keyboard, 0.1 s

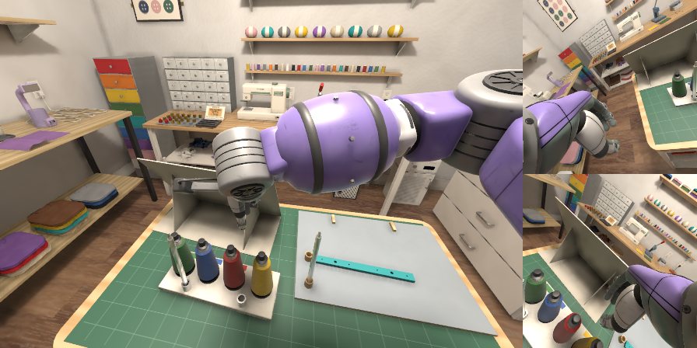R -40 321 330, 0 100 1, -2 -1 100, 26, tips 14 26 124, 24 67 125, 6 68 125, -10 40 66. L -475 242 140, 0 100 0, 19 0 -98, 24, tips 15 -28 124, 24 -66 125, 6 -67 126, -10 -40 66. Base. Camera 559, 0 54 84, 100 0 0

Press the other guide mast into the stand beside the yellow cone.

R> d22 r2 x1
